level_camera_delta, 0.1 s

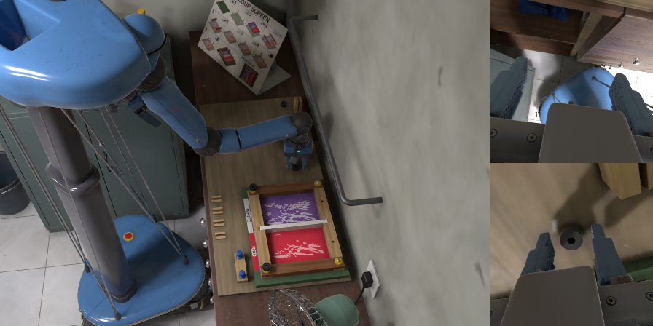R 183 1512 1227, 0 100 0, 100 0 -7, 44. L -331 1421 1401, 56 82 7, 12 1 -99, 94. Base. Camera 1547, 0 77 63, 100 0 0

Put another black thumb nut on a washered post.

R500507500500500500500 L500500500500500500500 B500500500
